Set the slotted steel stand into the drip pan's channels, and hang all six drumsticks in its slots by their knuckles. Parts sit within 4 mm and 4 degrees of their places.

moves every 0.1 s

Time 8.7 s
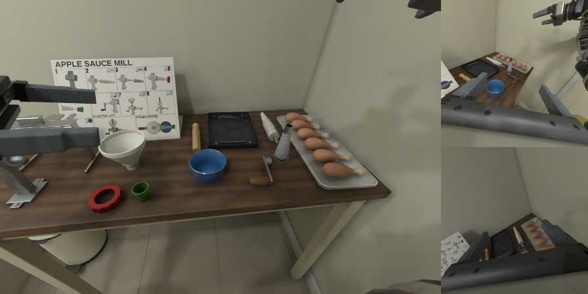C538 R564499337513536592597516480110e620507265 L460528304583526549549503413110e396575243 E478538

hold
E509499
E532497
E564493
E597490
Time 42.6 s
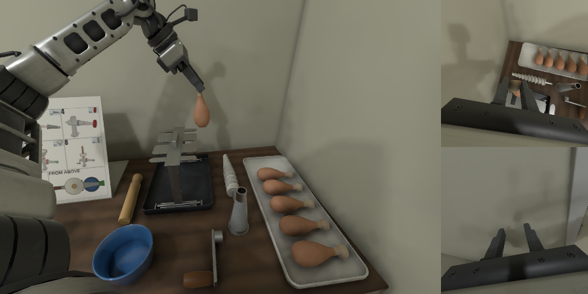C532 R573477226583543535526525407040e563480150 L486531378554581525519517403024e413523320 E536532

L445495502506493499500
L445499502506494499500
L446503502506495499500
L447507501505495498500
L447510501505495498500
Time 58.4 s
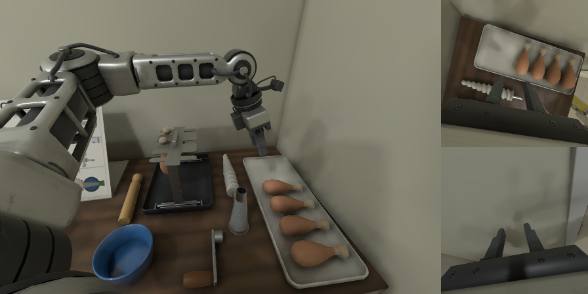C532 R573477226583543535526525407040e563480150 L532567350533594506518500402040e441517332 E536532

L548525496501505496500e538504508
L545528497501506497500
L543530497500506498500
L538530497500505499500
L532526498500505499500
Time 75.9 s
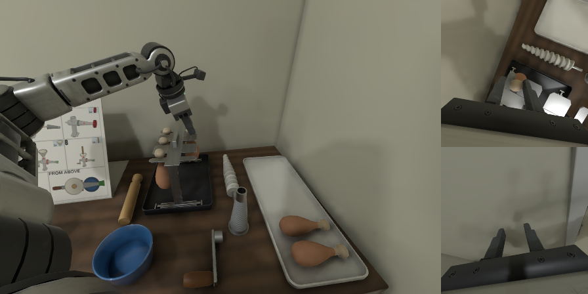C532 R573477226583543535526525407040e563480150 L479563377522593529531521407037e411529319 E536532

L499492499
L500484497499500500500
L504476492499502499500
L511472486498503498500
L526480477496507496500e509489505
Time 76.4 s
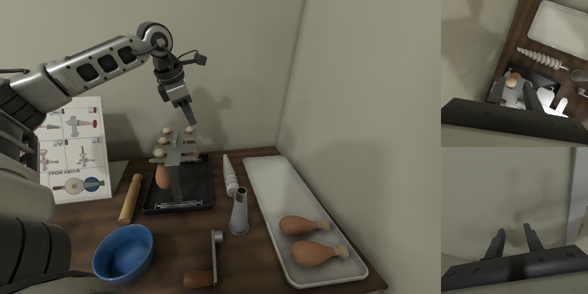C532 R573477226583543535526525407040e563480150 L482552372525593525528518406037e412527320 E536532

L540491470494510495503e510490506
L545499467494509494500e513491508
L546503467494507494500
L545508468494504495500
L545511469495501496500
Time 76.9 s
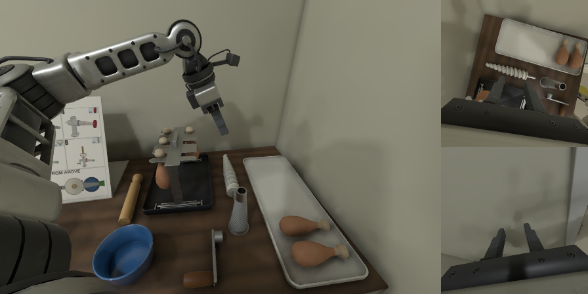C532 R573477226583543535526525407040e563480150 L507554354536592511517506402040e420522325 E536532

L544514471497500497500
L543516471498499498500e525492511
L542517471500500498500e527491510
L542517470503502497500e529494510
L541518470504503497500e532496510
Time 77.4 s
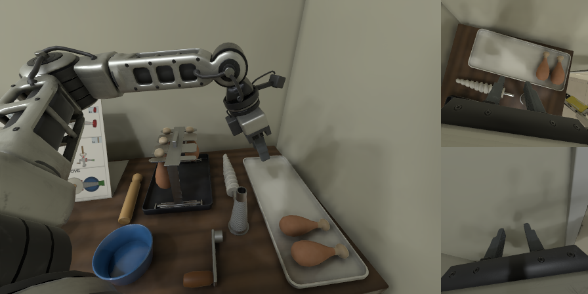C532 R573477226583543535526525407040e563480150 L530562338540591511516505401040e434518331 E536532

L541520471503503498500e535494509
L540523472502503497500
L540526473500504496500
L538529475498504496500
L537531478497504496500
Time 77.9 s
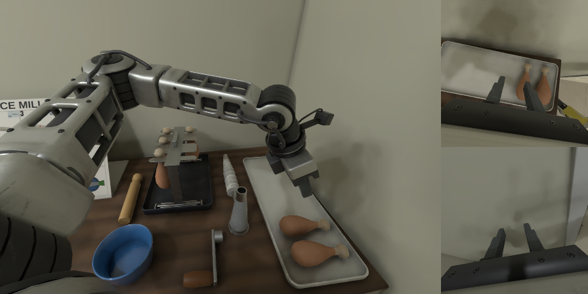C532 R573477226583543535526524407040e563480150 L551576323546588509510505401040e454519335 E536532

L534530481497504497500
L529526483497504497500
L521519487497503497500
L514513492e512506500
L507507496e508500499
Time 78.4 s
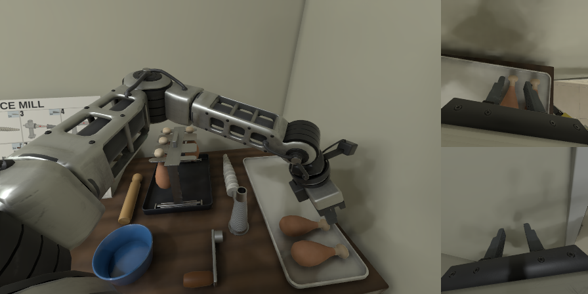C532 R573477226583543535526524407040e563480150 L563587316550587503505500400040e468526336 E536532

L502502499
hold
hold
L501506501500501500500
L503514501500502500500
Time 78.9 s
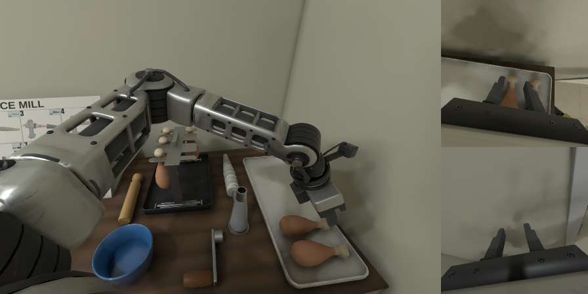C532 R573477226583543535526525407040e563480150 L564589316550587502504500400040e469526336 E536532

L505522501
L506525501500501500500
L507522500
L506516501
L504508500
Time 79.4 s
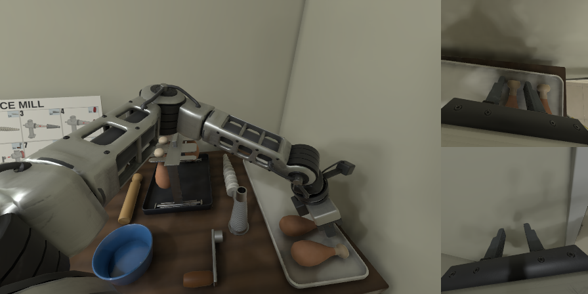C532 R573477226583543535526525407040e563480150 L567600316550587501503500400040e473532335 E536532

L501502500
hold
L499500500500500500482
hold
hold
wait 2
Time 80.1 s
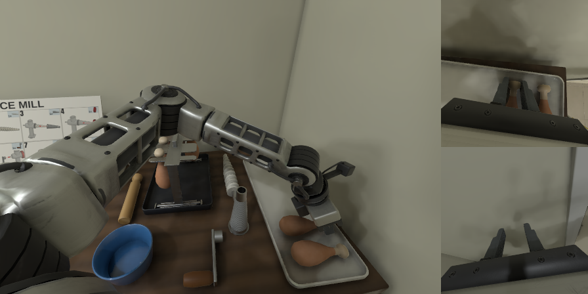C532 R573477226583543535526525407040e563480150 L567600316550587501503500400025e473533335 E536532

hold
L499493500
L497485500
L494474499
L492465499e488480500
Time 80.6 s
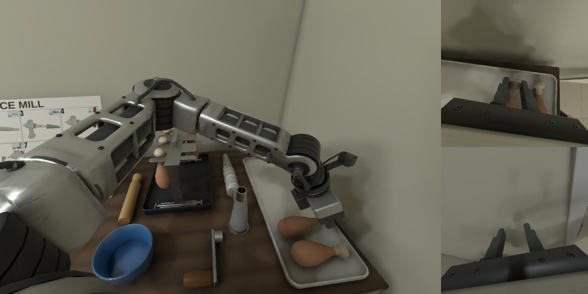C532 R573477226583543535526525407040e563480150 L565592316550587502503500400025e471530336 E536532

L489457499e485476499
L487452499e483475498
L481452502500499500500
L476456507500497499500
L468466515501493499500
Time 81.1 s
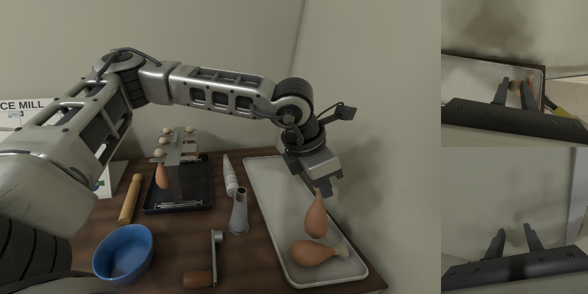C532 R573477226583543535526525407040e563480150 L555568318551586504506501400024e459518335 E536532

L461476523501490499500
L458482527502490499500
L458485529503490499500e455501491
L458488531504492499500e456505489
L458492533506494499500e457509487
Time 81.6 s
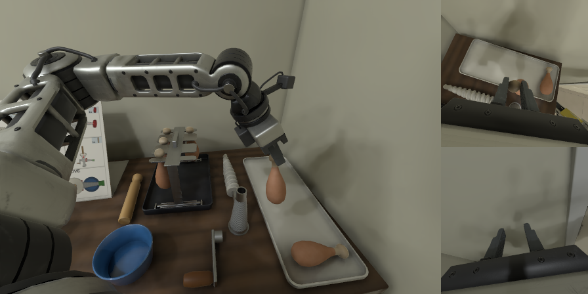C532 R573477226583543535526525407040e563480150 L532559334551584517523506403024e435518331 E536532

L459494535505493500500e462510486
L459496535503490502500e469511487
L460497535501488504500e477509489
L460499533499487505500e479506489
L461503528500489505500
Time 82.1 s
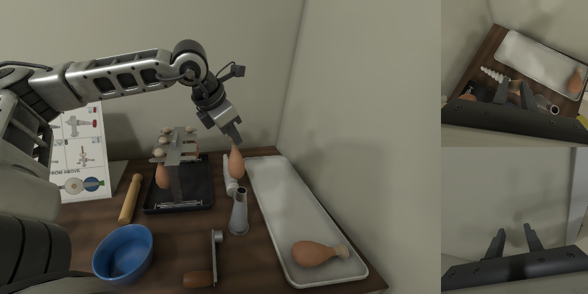C532 R573477226583543535526525407040e563480150 L510558352542586529541511410024e418523324 E536532

L463506523502491504500
L465508519504493504500
L468509516505494503500
L475508512504496502500
L482505508503497502500
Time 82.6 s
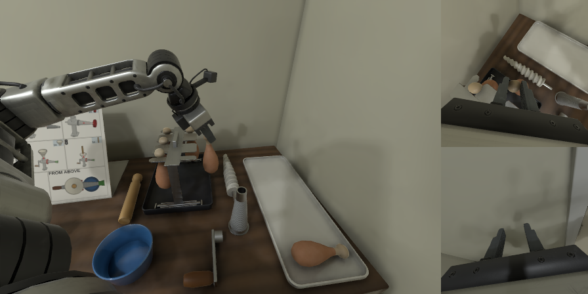C532 R573477226583543535526525407040e563480150 L494562361533586540550520416024e409529318 E536532

L491502505
hold
L500500500
hold
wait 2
L492499500
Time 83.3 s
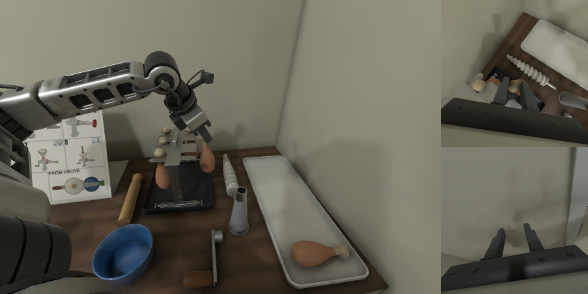C532 R573477226583543535526525407040e563480150 L492563362532585541551521416024e408530317 E536532

L484499500
L480499499
L479500498
L482500498
L487501499
